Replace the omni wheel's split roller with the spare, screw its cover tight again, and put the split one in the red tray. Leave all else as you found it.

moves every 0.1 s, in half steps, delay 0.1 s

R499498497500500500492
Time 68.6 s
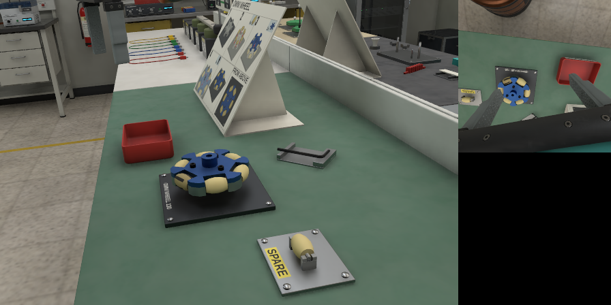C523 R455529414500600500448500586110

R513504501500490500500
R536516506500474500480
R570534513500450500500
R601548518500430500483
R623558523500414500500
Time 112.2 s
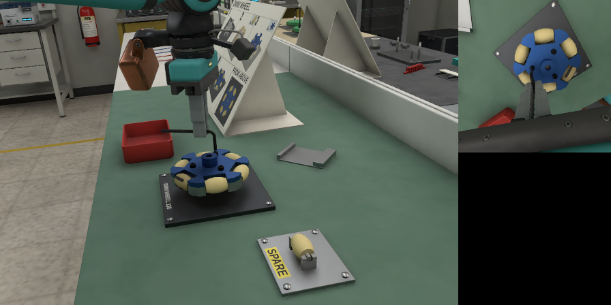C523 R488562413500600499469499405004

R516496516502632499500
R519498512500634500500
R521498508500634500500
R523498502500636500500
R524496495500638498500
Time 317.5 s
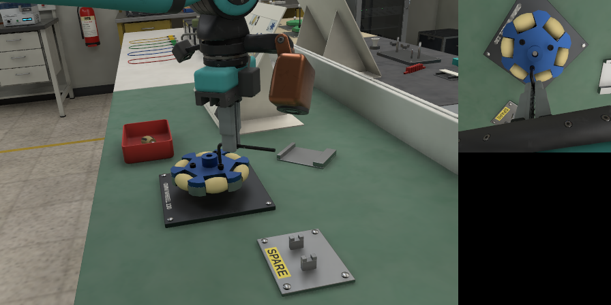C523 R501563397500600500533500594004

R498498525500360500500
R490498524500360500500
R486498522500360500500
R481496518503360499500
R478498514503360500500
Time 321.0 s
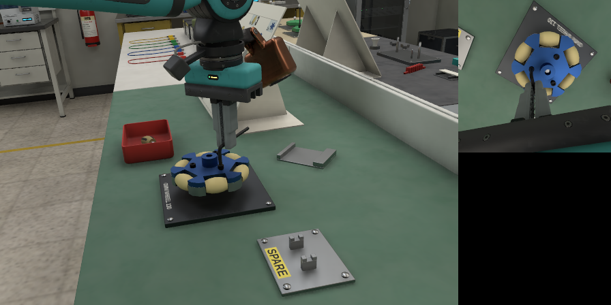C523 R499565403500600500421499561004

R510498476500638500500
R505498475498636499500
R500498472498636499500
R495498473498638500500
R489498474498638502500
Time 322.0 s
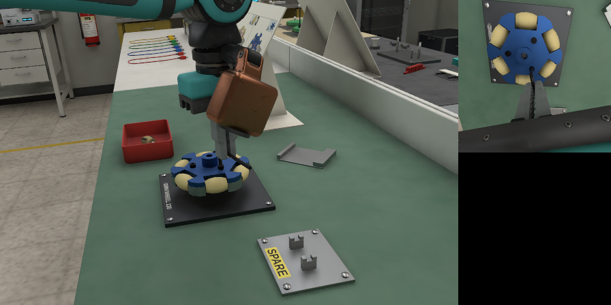C523 R498565394501600500592499540004

R473498500499632502500
R473498505498632502500
R475498508500632502500
R478498511501618502500
R487498509501578502500
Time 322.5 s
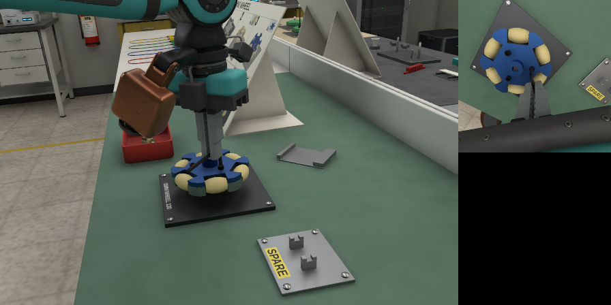C523 R492565394500600499583499444004

R493498503501536502500
R497498500
hold
hold
R500490497500484500500
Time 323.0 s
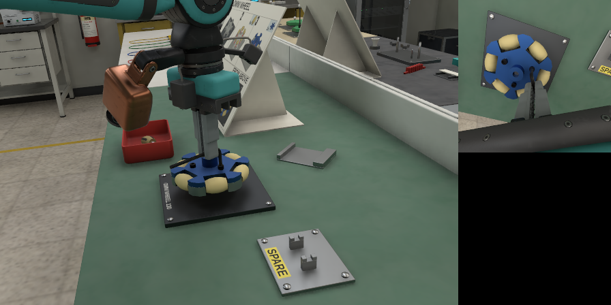C523 R491565395500600500567500426004

R503484494500466500500
R508484491500430500500
R514490489501402499500
R520498490502380499500
R524498494500372500500
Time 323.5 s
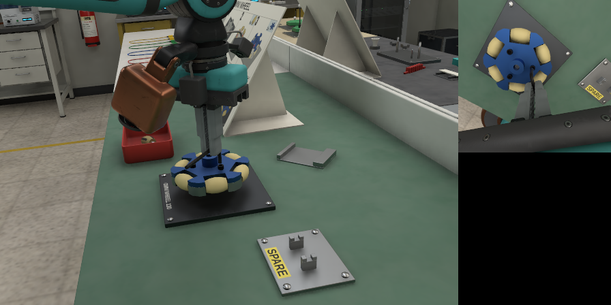C523 R493563394499600500592501462004

R523498499499368498500
R522496504500366498500
R519496508500366498500
R519496512501366498500
R516498516501366498500
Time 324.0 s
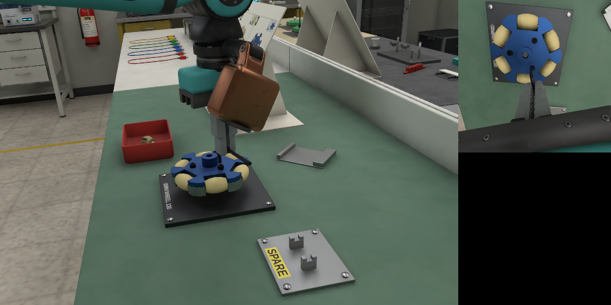C523 R498563394499600500582501558004

R511498521501364498500
R507498522502362499500
R503498525502362499500
R498498525502362500500
R490498524500360500500
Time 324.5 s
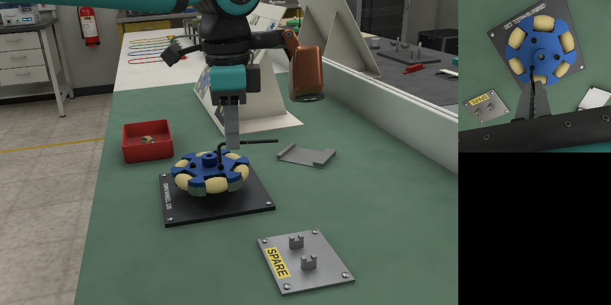C523 R501563399500600500491500600004

R484496521500360498500
R479496517501360498500
R478496514502360501500
R477498510501362501500
R475498505501364502500
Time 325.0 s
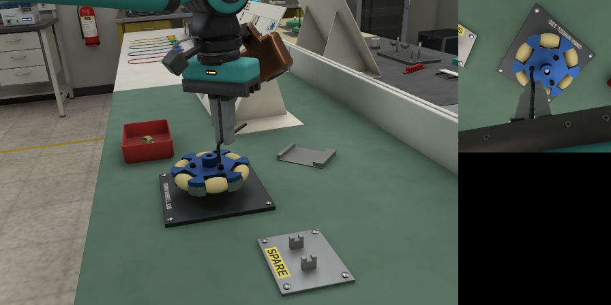C523 R497563404500600500408500540004

R473498500500366500500
R473496495500366500500
R475498489500366500500
R478498485502366501500
R482498483500372500500
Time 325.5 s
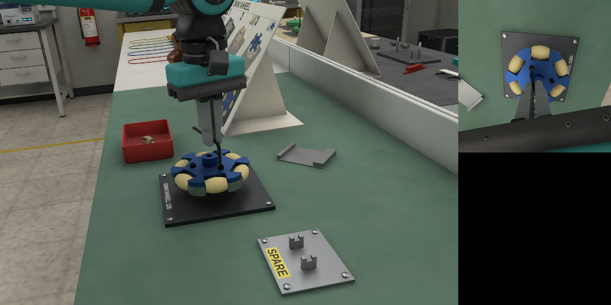C523 R492563403500600500418500443004

R487498481500390500500
R493500485498412501500
R496500488498440501500
R497502493500466500500
R497506497500490500500
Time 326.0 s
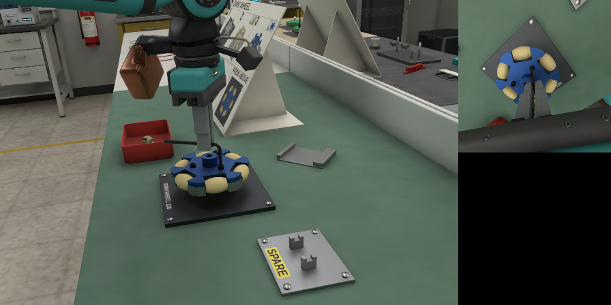C523 R490563400500600500475500403004

R498508499500504500500
R498506500500508500500
hold
hold
R498500500500508500500
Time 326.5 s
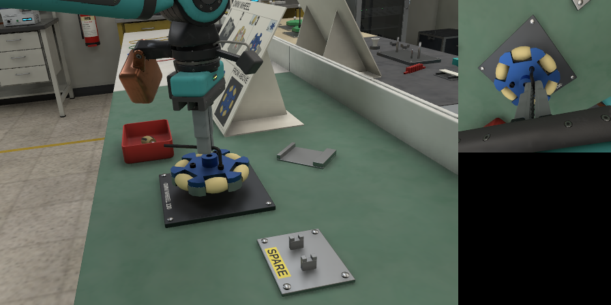C523 R490565400500600500475500403004

R502498506500544500500
R506498515500588500500
R510498518501618502500
R516498518500628500500
R518498513502632499500
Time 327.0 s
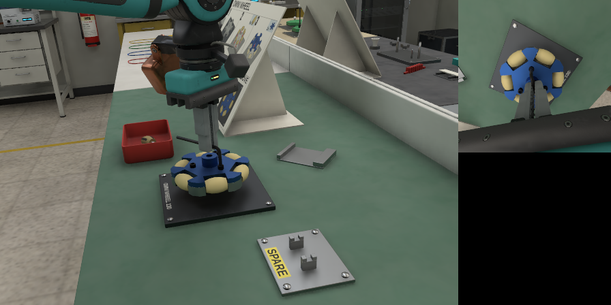C523 R491565403499600500430499428004

R524498509501636498500
R525498504501638498500
R525498499501638498500
R523498494500636498500
R522498487500636498500
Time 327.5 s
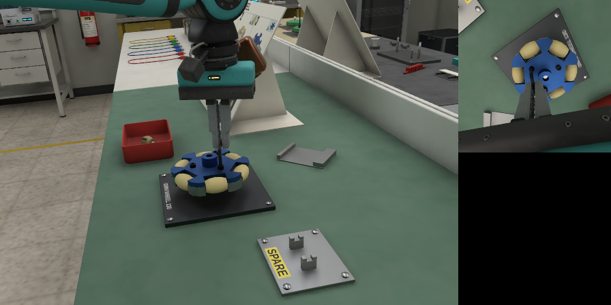C523 R497565404499600500403499524004

R519498483499638498500
R515498479499638498500
R510498476499638499500
R506498473500638500500
R501498472499638502500
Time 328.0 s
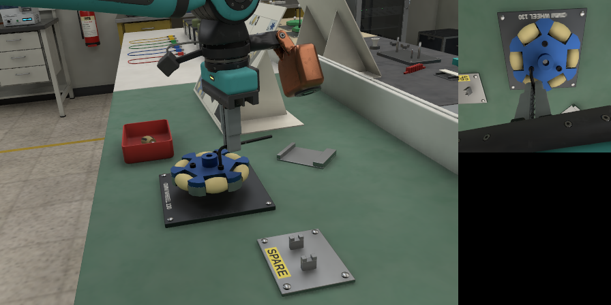C523 R501565401500600501472499596004

R495498473498638502500
R489498474498636502500
R484498477498636500500
R481498480498634501500
R478498484498632501500
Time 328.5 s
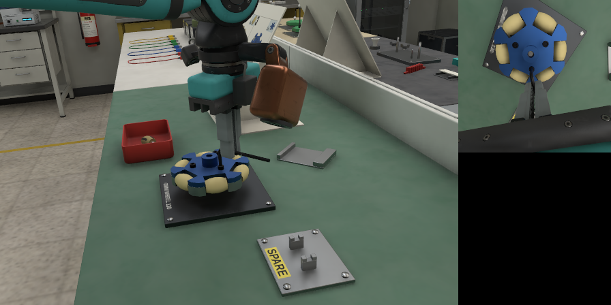C523 R500565395501600501569499572004

R476498488500630503500
R474498493501630503500
R473498498499630502500
R473498503500632502500
R475498508500632502500
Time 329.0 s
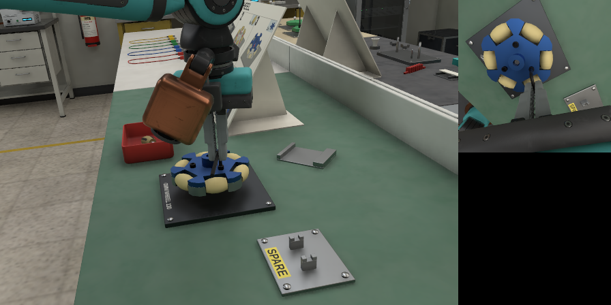C523 R495565393501600500598500481004

R479498513501618502500
R487498509501578502500
hold
R497498500
hold
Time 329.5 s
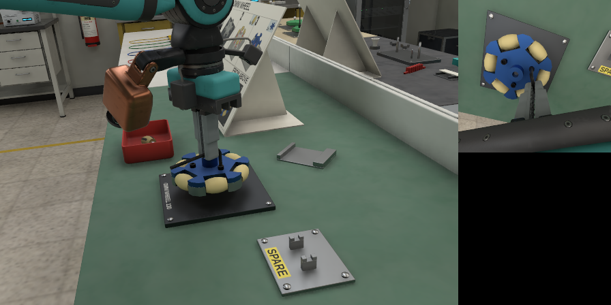C523 R491565395500600500567500426004

hold
R500492497500486500500
R503486494500466500500
R508484491500430500500
R514490489501400499500
R521496491499380498500
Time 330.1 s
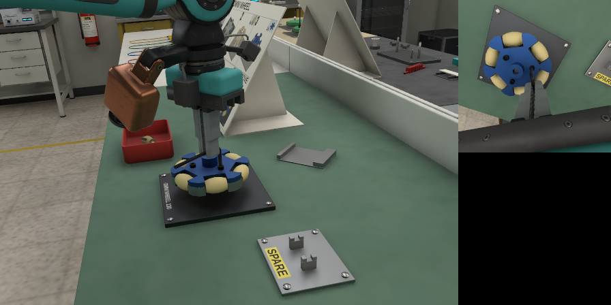C523 R492563394500600500580501439004

R524498494499372498500
R523496499499368498500
R522496504500368498500
R519496508500366498500
R519498512501366498500
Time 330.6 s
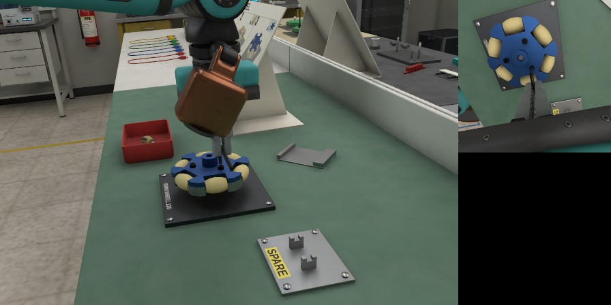C523 R497563394500600500595500530004

R515498518500366500500
R511498520501364498500
R507498522502362499500
R502496523502362499500
R498496525500362500500
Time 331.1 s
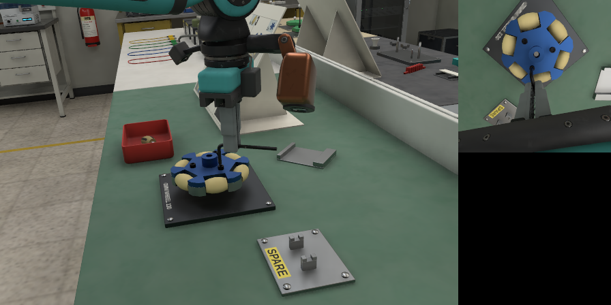C523 R501563398500600500523500597004

R491498526500360500500
R485498524500360500500
R481498518503360499500
R478496514503360500500
R476496509501362501500
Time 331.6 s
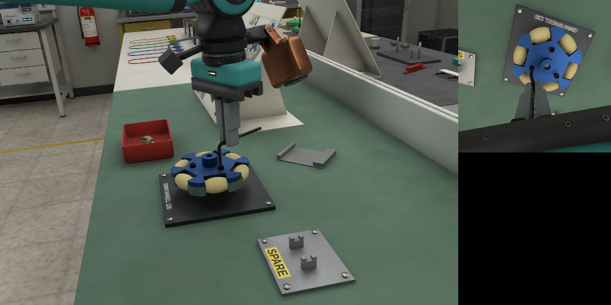C523 R499563403500600500426500567004

R473498504500364500500
R475498500500366500500
R473498495500366500500
R475498490500366500500
R478498485500366500500
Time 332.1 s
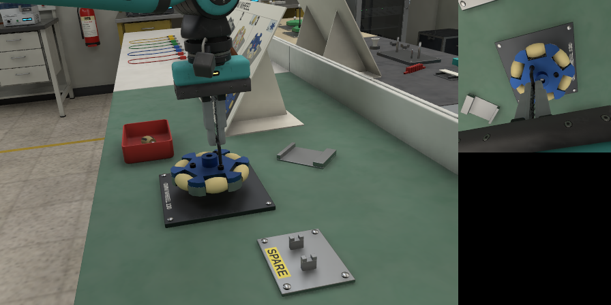C523 R494563404500600500404500470004

R483496481500372500500
R486498483499390502500
R490500485498412501500
R493500488500440500500
R497502493500464500500
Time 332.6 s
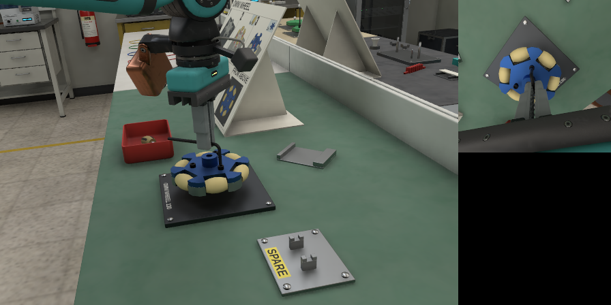C523 R490563401500600500464500407004

R499506496500490500500
R500510500500504500500
R500508500500508500500
hold
R498500499
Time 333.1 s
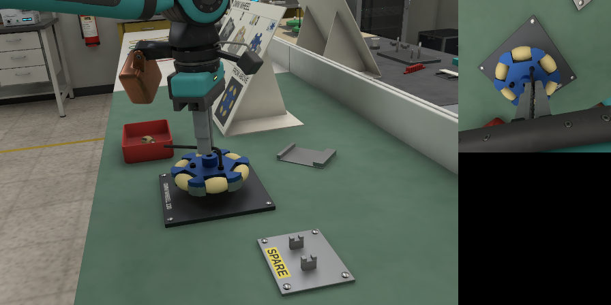C523 R490565400500600500476500403004

hold
hold
R501500506500546500500
R506498515500592500500
R512498519501624502500
R516498519500632500500
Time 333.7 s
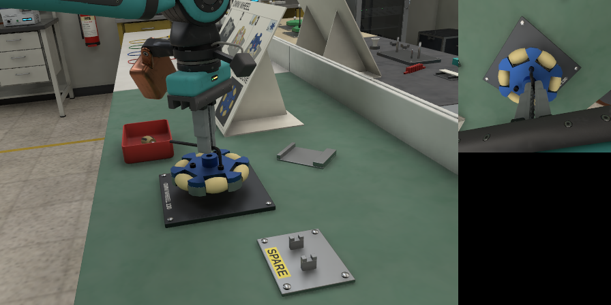C523 R491565402500600500445500416004

R518498513502632499500
R521498509501632498500
R523498503501634498500
R525498499501636498500
R525498494500638498500
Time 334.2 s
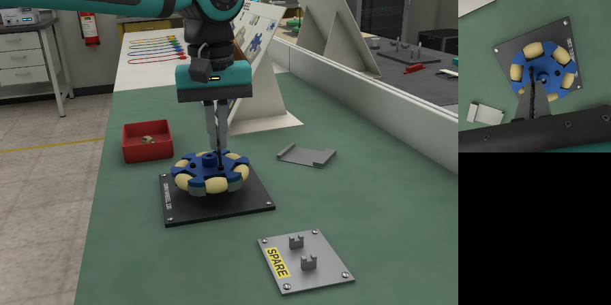C523 R496565404499600500400499502004

R523498487500638498500
R519498483499640498500
R515498479499640498500
R512498475500640500500
R506498473500638500500
